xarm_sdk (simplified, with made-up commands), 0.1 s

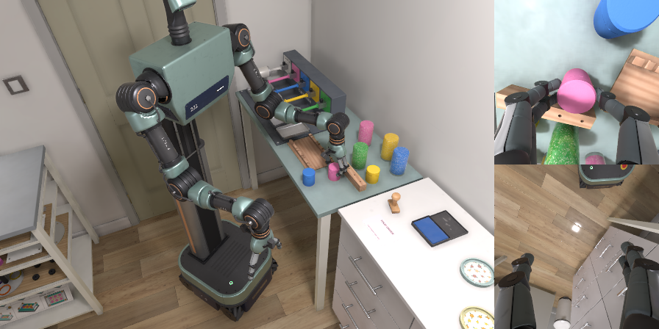R 508 -246 931, 0 0 -100, 0 100 0, 126, tips 0 -75 146, 12 74 147, -12 74 147. L 484 308 890, 0 0 -100, -95 32 0, 46, tips 0 33 146, 12 -30 147, -12 -30 147. Base. Camera 966 -769 1976, -50 55 -66, 79 60 -10
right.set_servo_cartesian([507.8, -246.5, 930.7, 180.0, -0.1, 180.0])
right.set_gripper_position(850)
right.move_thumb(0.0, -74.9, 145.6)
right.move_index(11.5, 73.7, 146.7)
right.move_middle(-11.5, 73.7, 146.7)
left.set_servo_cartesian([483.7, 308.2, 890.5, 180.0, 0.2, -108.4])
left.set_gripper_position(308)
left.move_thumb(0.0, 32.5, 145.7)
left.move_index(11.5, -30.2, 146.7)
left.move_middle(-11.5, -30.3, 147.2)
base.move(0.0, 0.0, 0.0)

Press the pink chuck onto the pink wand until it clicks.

right.set_servo_cartesian([507.9, -246.4, 930.7, 180.0, -0.1, 180.0])
right.move_index(11.5, 73.6, 146.8)
right.move_middle(-11.5, 73.6, 146.8)
left.set_servo_cartesian([483.4, 308.3, 898.4, 180.0, 0.2, -108.4])
left.set_gripper_position(188)
left.move_thumb(0.0, 0.5, 133.7)
left.move_index(11.5, -8.2, 139.7)
left.move_middle(-11.5, -7.3, 140.2)
